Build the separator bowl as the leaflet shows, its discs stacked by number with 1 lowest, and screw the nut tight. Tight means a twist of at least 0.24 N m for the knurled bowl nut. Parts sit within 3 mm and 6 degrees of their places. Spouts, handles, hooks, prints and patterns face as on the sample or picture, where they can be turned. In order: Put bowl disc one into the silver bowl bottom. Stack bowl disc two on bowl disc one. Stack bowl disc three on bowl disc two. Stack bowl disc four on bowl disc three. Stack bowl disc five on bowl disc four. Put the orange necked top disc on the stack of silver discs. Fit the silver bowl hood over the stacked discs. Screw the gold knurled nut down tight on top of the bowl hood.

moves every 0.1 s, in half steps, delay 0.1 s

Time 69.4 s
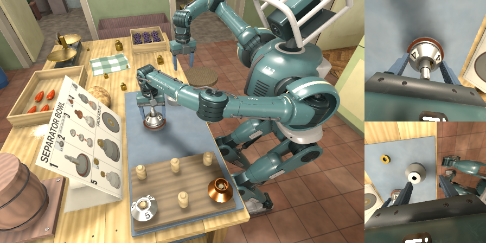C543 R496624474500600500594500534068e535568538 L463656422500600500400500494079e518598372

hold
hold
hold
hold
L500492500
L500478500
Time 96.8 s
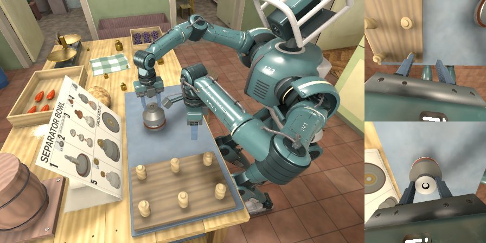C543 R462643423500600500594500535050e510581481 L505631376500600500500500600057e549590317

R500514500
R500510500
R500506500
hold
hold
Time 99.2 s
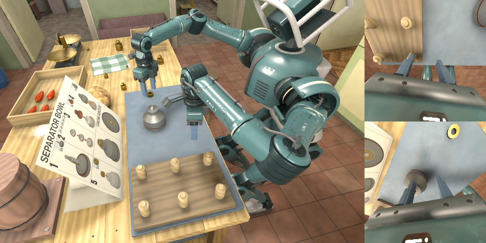C543 R458633443500600500536500593051e511578497 L505631376500600500500500600057e549590317

R486500563502422501500
R484500562502422501500
R486500563500420500500
R486502563500420500500e506508540
R487506561502422501500
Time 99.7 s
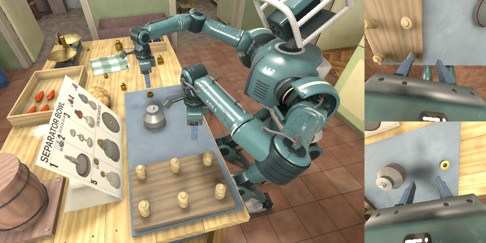C543 R454633460500600500464500593051e512582508 L505631376500600500500500600057e549590317

R485524560502422501500
R485548560500422500500
R487568554500424500500
R490574543500432500500e503534530
R493566527499452502500
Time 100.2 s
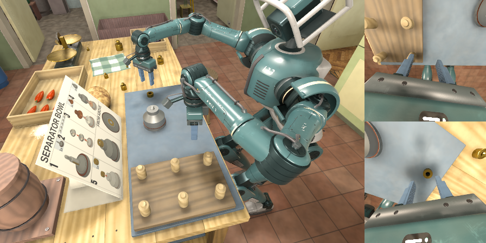C543 R451647475501600500413501549051e512590518 L505631376500600500500500600057e549590317

R497552516499472502500
R498534506
R499516502
R500504500502500501500
hold
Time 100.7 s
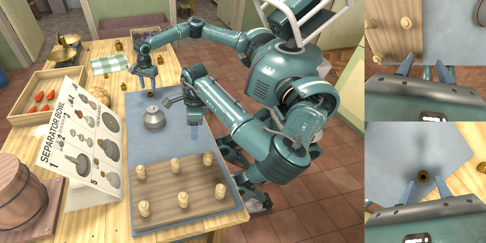C543 R450655477500600500407500538051e512594520 L505631376500600500500500600057e549590317

hold
R501512496
R504526495
R506538494
R504540495500500500492
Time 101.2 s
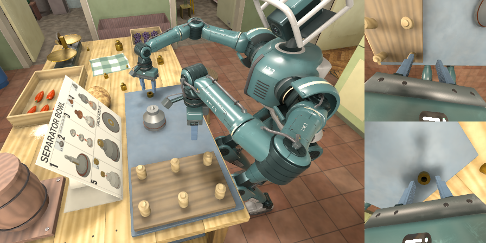C543 R451659476500600500407500538051e512596520 L505631376500600500500500600057e549590317

R503532499
R500518500
R500506500
hold
R500500500500500500482
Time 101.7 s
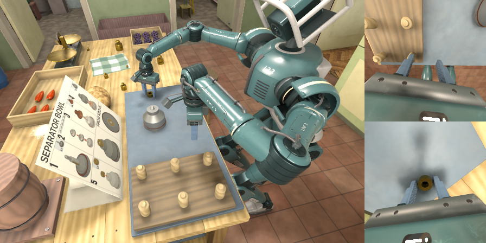C543 R451664476500600500407500538043e511598520 L505631376500600500500500600057e549590317

hold
hold
hold
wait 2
R500490500
R501478498500496500500e501486498
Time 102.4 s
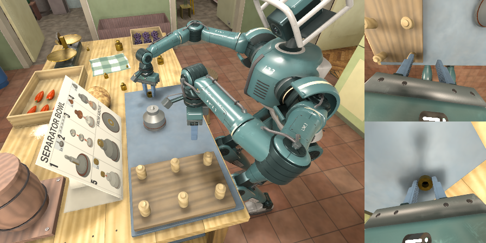C543 R451663476500600500407500538035e511598520 L505631376500600500500500600057e549590317

R502450486500484500500e502470492
R507426471500468500500
R512412451500448500500
R514412437500434500500
R515420427500428500500
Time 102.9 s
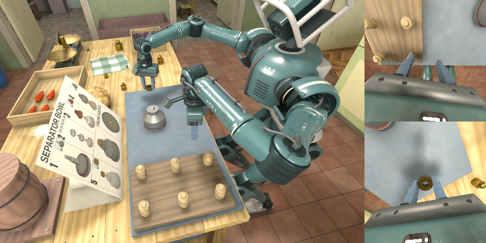C543 R453645466500600500400500502035e511589514 L505631376500600500500500600057e549590317

R516436425500428500500e493470449
R518462424500426500500
R518484426500426500500
R516496425500426500500
R516498425500426500500
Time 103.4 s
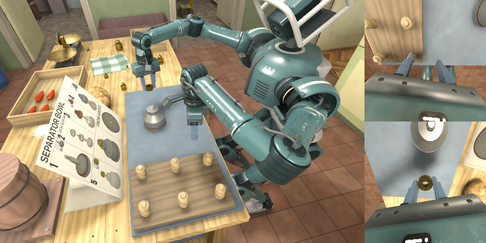C543 R458635446500600500421500438035e508586501 L505631376500600500500500600057e549590317

R516500423499426502500e493500443
R516502425499426502500e496500442
R515500429499428502500e499502445
R514500437500432500500e500506448
R510498451500444500500e503504459
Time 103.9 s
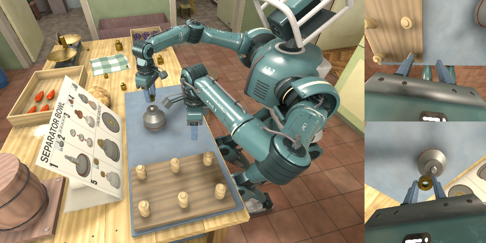C543 R462635427500600500477500403035e508587486 L505631376500600500500500600057e549590317

R506500468500460500500
R502504486499478502500
R501508496
R501504498500498500500
R500502500
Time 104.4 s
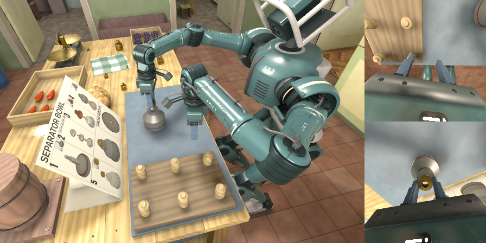C543 R463636422500600500496500400035e508588482 L505631376500600500500500600057e549590317

hold
hold
R500498500
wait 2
R501504498
R501510498
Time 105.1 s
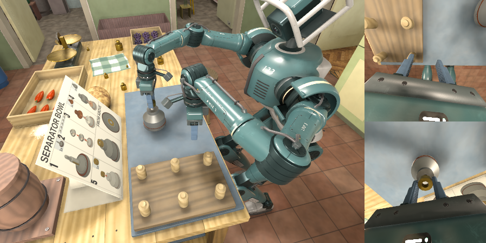C543 R463637422500600500496500400035e508588482 L505631376500600500500500600057e549590317

R503514499
R500514500
R499512502
R499510502
R500506500
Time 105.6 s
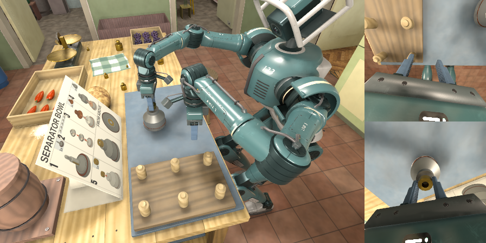C543 R463640422500600500496500400035e507590482 L505631376500600500500500600057e549590317

hold
hold
R500506500500542500500
R500506500500586500500e502494501
R500506500500604500500
R500506500500604500500
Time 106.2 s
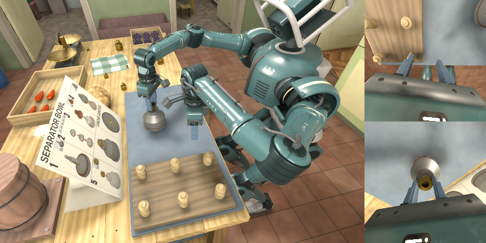C543 R463640422500600500449500414035e508589482 L506631376500600500500500600057e549590317

R500506500498604499500e501492503
R500506500499606497500
R502504501499606497500
R502504501500606500500e502492501
R502504501501606498500
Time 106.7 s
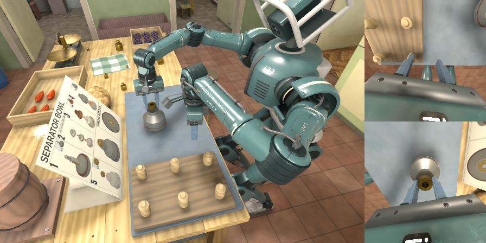C543 R463640422499600500400499492035e508587482 L505631376500600500500500600057e549590317

R502504501499606497500
R502504501499604497500e504490501
R502504501499604497500
R504504501499606497500
R504504501499606497500e503492499
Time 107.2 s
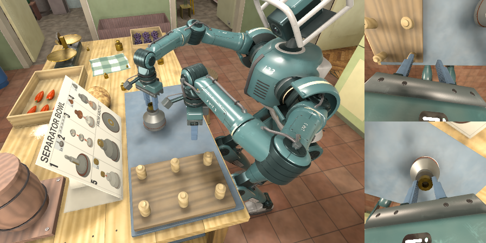C543 R462640422499600500436499577035e509585481 L505631376500600500500500600057e549590317

R504504501499606497500
R504504499497606497500
R504504499497604497500e503490499
R504504499496604499500
R504504499498606499500
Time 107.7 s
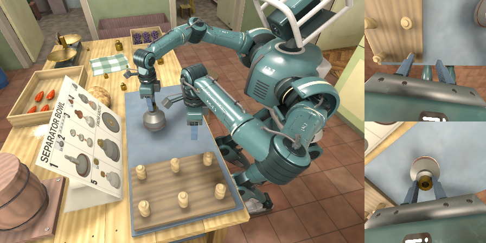C543 R462640422499600501527499596035e510582480 L505631376500600500500500600057e549590317

R503504499498606499500e504490499
R503504499496606499500
R503502497498604499500
R503502497498606499500e507486498
R503502497497606501500
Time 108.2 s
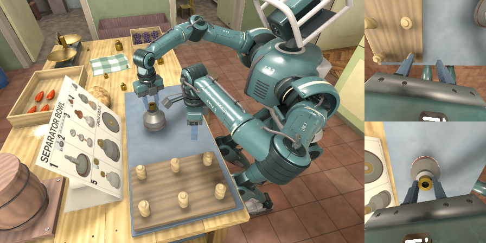C543 R462640423500600500595500532035e511579479 L505631376500600500500500600057e549590317

R503502499498604499500
R503502499498596499510e508484496
R503502497500562500509
R501502498500524500500
hold
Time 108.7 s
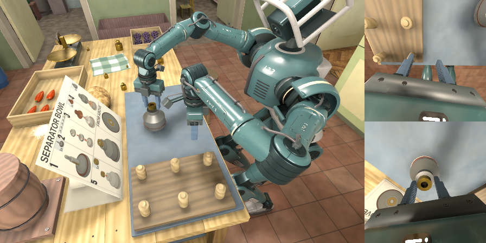C543 R463640422500600500595500467044e512577478 L505631376500600500500500600057e549590317

hold
hold
hold
R500498500500454500500
R500498500500410500500
R499500502500392500500
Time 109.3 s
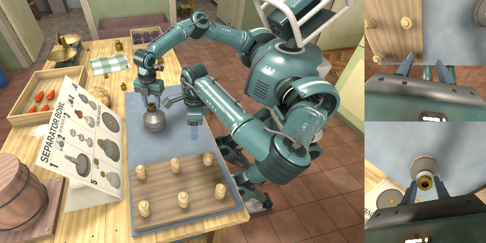C543 R463640422500600500599500489044e511578479 L505631376500600500500500600057e549590317

R499500502499392502500e496506507
R499498502499392502500
R500498500500390500500
R500500500500392500500
R499500502500392500500e497508503
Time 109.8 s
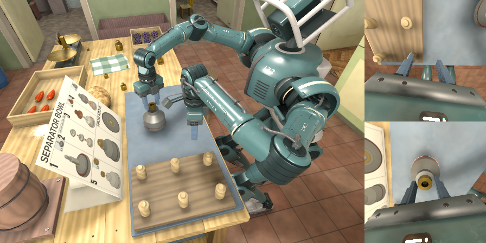C543 R463640422500600500563500578044e510582481 L505631376500600500500500600057e549590317

R499498502502390501500
R500500500502392501500
R501502498500392500500e496510501
R500500500500392500500
R500498500499390502500
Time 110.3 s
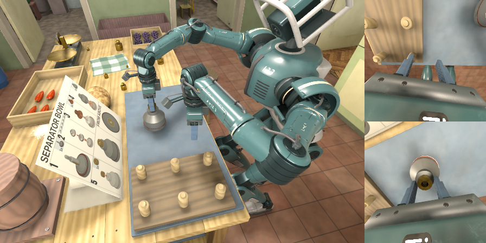C543 R463640423500600500468500595044e509584481 L505631376500600500500500600057e549590317

R499500502499390502500e496506505
R500502500500390500500
R501500498502392501500
R500500500502392501500
R500500500500390500500e499506502
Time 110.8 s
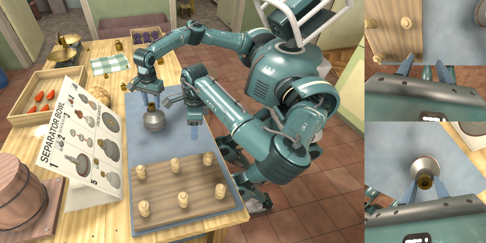C543 R463640423500600500403500523044e508587482 L505631376500600500500500600057e549590317

R500500500500390500500
R500500500499392502500
R500500500499392502500e497506503
R499500502500392500500
R500500500500390500500
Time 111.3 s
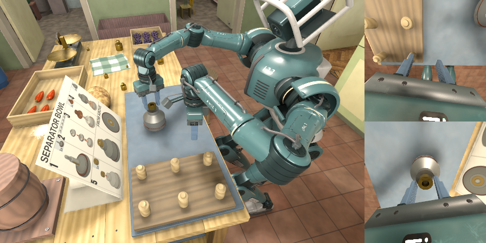C543 R463640423500600500428500431044e507589483 L505631376500600500500500600057e549590317

R500502500500390500500e500504500
R500500500501392503500
R500498500501398503500
R500500500500436500500
R498502499500476500500
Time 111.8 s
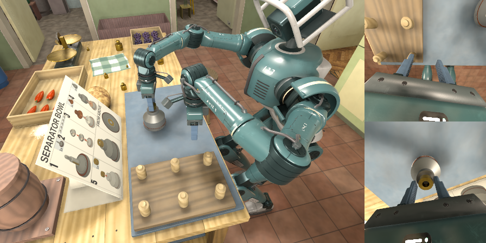C543 R463639423500600500515500401044e507590483 L505631376500600500500500600057e549590317

hold
R500500500500500500481
hold
hold
hold
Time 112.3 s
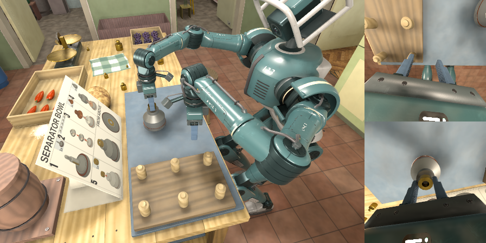C543 R463640422500600500520500402035e507591482 L505631376500600500500500600057e549590317

hold
hold
R499500502500546500500e502492501
R499500502500590500500
R499502502500608500500
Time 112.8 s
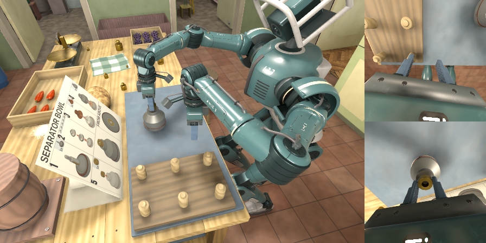C543 R463640422500600500488500401035e507590482 L505631376500600500500500600057e549590317

R499502502498610499500e501492503
R499502502498610499500
R499502502498610499500
R499502502498610499500e501492503
R499504502498610499500
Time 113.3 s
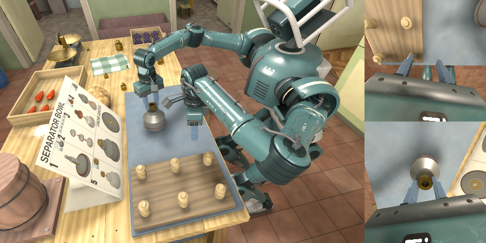C543 R463640422500600500410500457035e508588482 L505631376500600500500500600057e549590317

R499504502498610499500
R499504502498610499500e501492503
R499504502498610499500
R499504502501608498500
R499504502499610497500e503492499
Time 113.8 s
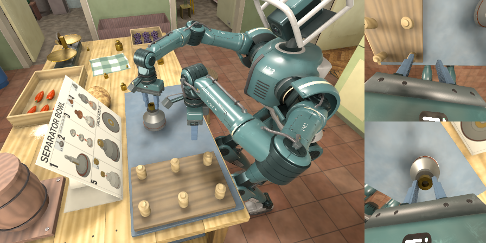C543 R463640422500600500416500554035e508586482 L506631376500600500500500600057e549590317

R499504502498610499500
R499504502499610497500e504488499
R499504502499610497500
R499504502498610499500
R499504502498610499500e504490501
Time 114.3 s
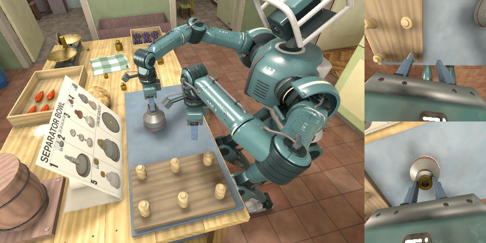C543 R463640422500600501500499600035e509583481 L505631376500600500500500600057e549590317

R499504502498610499500
R499504502498610499500
R499502502498608499500e504490499
R499502502498610499500
R499502502497610501500e506484500
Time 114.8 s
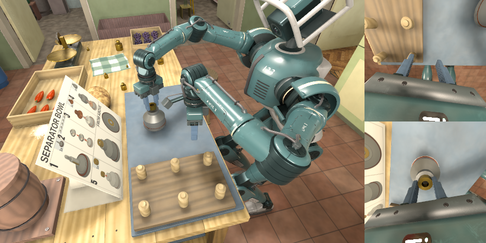C543 R463640422500600501585499553035e510581479 L505631376500600500500500600057e549590317

R499502502497610501500
R499502502497610501500
R499500502500604500510e509484499
R499500502500564500509
R500500500499524502500
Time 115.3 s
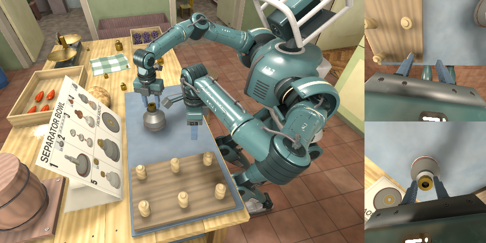C543 R462640423501600500595500469044e512577478 L505631376500600500500500600057e549590317

hold
hold
hold
R500500500500454500500
R500500500500408500500
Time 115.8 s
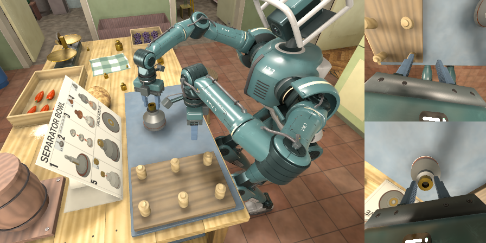C543 R463640423500600500598500479044e512578479 L505631376500600500500500600057e549590317

R500500500500390500500e494512506
R500500500500390500500
R500500500500388500500e497510503
R500500500500388500500
R500500500499390502500
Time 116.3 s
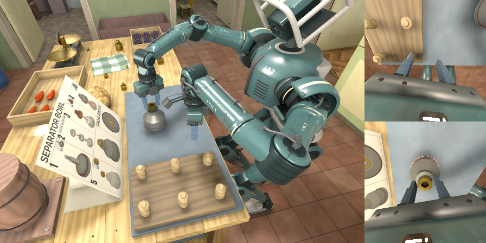C543 R463640423500600500569500573044e510581480 L505631376500600500500500600057e549590317

R500500500499390502500e494510504
R500500500502388501500
R500500500502388501500
R500502500500388500500e497508503
R500500500500390500500
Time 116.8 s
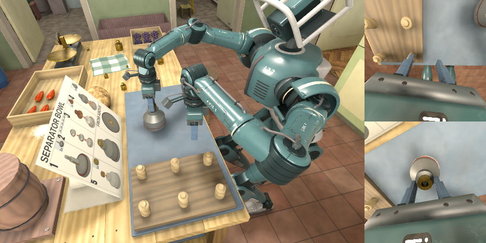C543 R463640423500600500473500596044e509584482 L505631376500600500500500600057e549590317

R500500500500388500500
R500500500500388500500e497508501
R500500500499388502500
R501498498501388503500
R500500500502390501500
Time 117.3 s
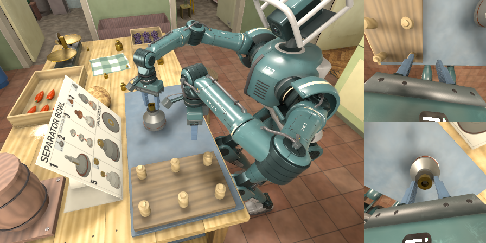C543 R463640423500600500404500526044e508587482 L505631376500600500500500600057e549590317

R500502500500390500500e498506499
R500500500500388500500
R500498500499388502500
R500500500499388502500e497506503
R499502502500390500500
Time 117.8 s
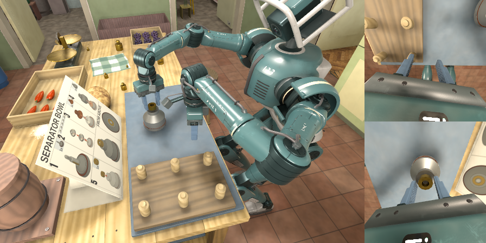C543 R463640423500600500428500431044e507589483 L505631376500600500500500600057e549590317

R500500500502390501500
R500500500501388503500e498504499
R500500500499388502500
R499500502500388500500
R500502500500388500500e498504499
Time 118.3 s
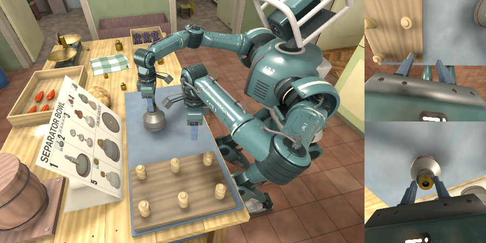C543 R463640423500600500521500402044e507591483 L505631376500600500500500600057e549590317

R499500497500396500500
R500498500499434502500
hold
hold
R500500500500500500481
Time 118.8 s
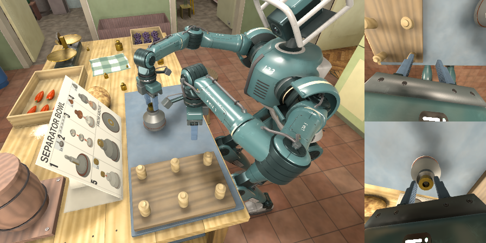C543 R463640423500600500566500424044e507591483 L505631376500600500500500600057e549590317

hold
hold
R497500501
hold
hold
R497500501500546500500
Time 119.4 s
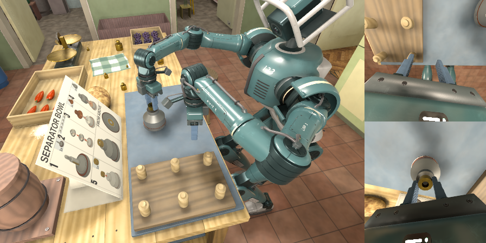C543 R463640422500600500566500425035e507591483 L506631376500600500500500600057e549590317

R497500501501592498500e503492497
R497500501501612498500
R497500501501614498500
R497500501501612498500e503492497
R497500501500614500500
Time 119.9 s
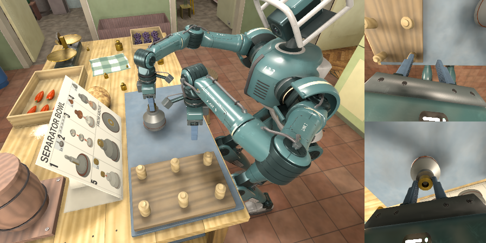C543 R463640422500600500489500401035e507590482 L506631376500600500500500600057e549590317

R497500503500614500500
R497500503498614499500e501492503
R499500504498614499500
R499500504498612499500
R499502504500612500500e503490499
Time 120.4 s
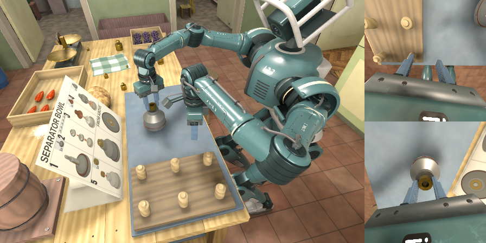C543 R463640422500600500409500458035e508588482 L505631376500600500500500600057e549590317

R499502504501614498500
R499502504498614499500
R501500504498614499500e501488503
R501500504499614497500
R501502503501612498500
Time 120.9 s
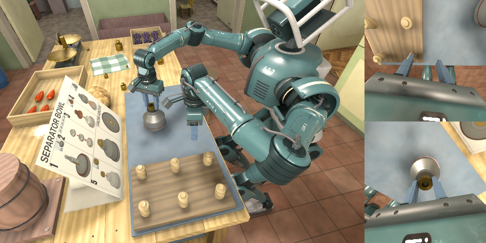C543 R462640422500600499418500557035e508586482 L505631376500600500500500600057e549590317

R501502503501612498500e503490497
R501502503499614497500
R501502503498614499500
R501502503498612499500e504486499
R501502503498614499500
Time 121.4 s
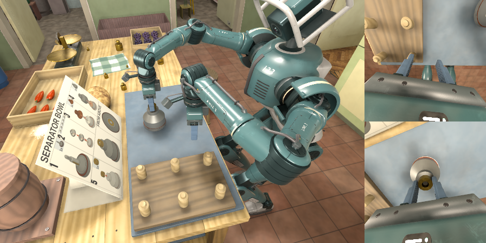C543 R462640422500600501505499600035e509583481 L505631376500600500500500600057e549590317

R502502501498614499500
R502502501498612499500e504488499
R502502501498612499500
R502502501498612499500
R502502501497614501500e504486499
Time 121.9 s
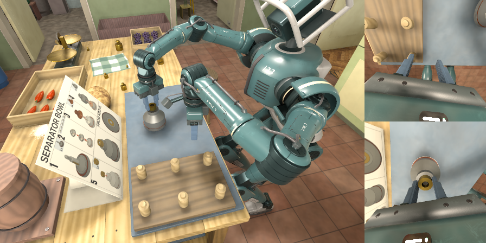C543 R462640423500600501588499547035e510580479 L505631376500600500500500600057e549590317

R500502500497614501500
R500502500497606501510e507484498
R500502500497566501509
R500500500499524502500
R500498500500504500500
